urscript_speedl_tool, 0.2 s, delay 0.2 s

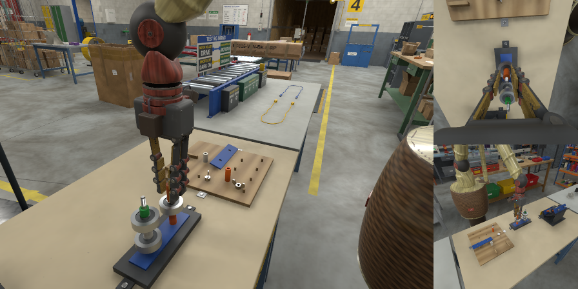R -86 289 381, -1 100 0, 90 1 -44, 27. Base. Camera 396, 1 45 89, 100 -3 0

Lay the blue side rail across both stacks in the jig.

speedl(in_tool([0.003, 0.000, -0.025, 0.00, 0.00, 0.00]), a=5)
rq_move(203)
set_base([0.000, 0.000, 0.00])
